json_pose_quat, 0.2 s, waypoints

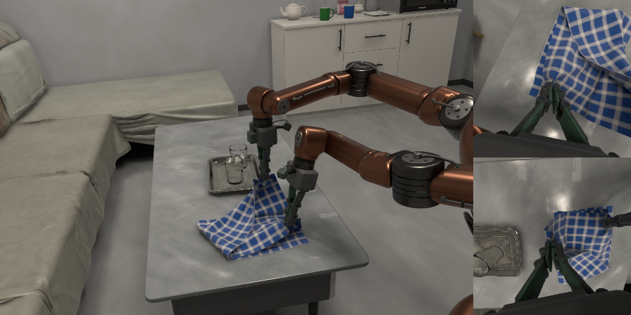R 698 -527 144, 1 0 -100, -22 98 0, 2. L 660 -357 67, 25 5 -97, 20 -98 0, 4. Camera 939 637 786, -12 -89 -43, -98 16 -7
{"right": {"position": [0.698, -0.527, 0.144], "rotation": [0.002, -0.110, 0.994, -0.001], "gripper": 0.002}, "left": {"position": [0.660, -0.357, 0.067], "rotation": [0.012, -0.986, -0.101, -0.129], "gripper": 0.004}}

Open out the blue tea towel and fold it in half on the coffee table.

{"right": {"rotation": [0.002, -0.109, 0.994, -0.001], "gripper": 0.000}, "left": {"position": [0.658, -0.358, 0.050], "rotation": [0.010, -0.988, -0.083, -0.129], "gripper": 0.006}}
